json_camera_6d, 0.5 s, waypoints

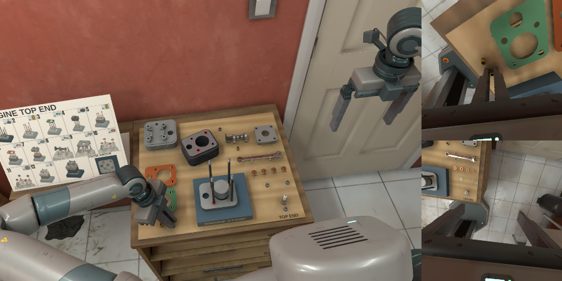R 376 -46 797, 4 59 81, 99 -12 4, 128. L -128 266 1037, 34 61 72, 22 -79 57, 10. Base. Camera 1017, -4 -59 -81
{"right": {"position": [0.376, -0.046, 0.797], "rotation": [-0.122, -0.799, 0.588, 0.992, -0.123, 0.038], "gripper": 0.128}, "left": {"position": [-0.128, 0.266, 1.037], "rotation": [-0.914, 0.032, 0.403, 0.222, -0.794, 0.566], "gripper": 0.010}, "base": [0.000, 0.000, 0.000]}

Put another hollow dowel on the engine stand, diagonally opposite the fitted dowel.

{"right": {"position": [0.376, -0.046, 0.797], "rotation": [-0.122, -0.799, 0.589, 0.992, -0.123, 0.039], "gripper": 0.128}, "left": {"position": [-0.122, 0.243, 1.010], "rotation": [-0.923, 0.070, 0.378, 0.174, -0.801, 0.573], "gripper": 0.007}, "base": [0.000, 0.000, 0.000]}
